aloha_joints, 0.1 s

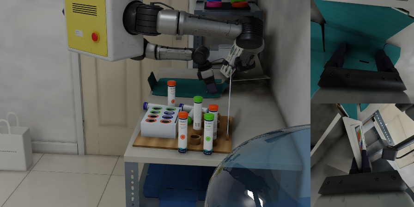R joints 82 50 -118 89 -114 -17 42, 634 -228 995, 65 70 -30, -57 71 42, 3. L joints 53 -5 -74 67 40 -72 18, 543 -154 884, 27 -23 -94, -75 -66 -5, 79. Torso joints 420. Base. Camera -1097 -1389 1528, 67 66 -34, 70 -71 0
[0.924, -0.083, -1.289, 1.167, 0.696, -1.258, 0.311, 0.84, 1.433, 0.875, -2.051, 1.549, -1.986, -0.295, 0.741, 0.03, 0.420, 0.000, 0.000, 0.000]

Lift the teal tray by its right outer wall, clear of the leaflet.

[0.913, -0.083, -1.289, 1.160, 0.706, -1.233, 0.292, 0.85, 1.431, 0.869, -2.053, 1.552, -1.987, -0.301, 0.745, 0.00, 0.419, 0.000, 0.000, 0.000]
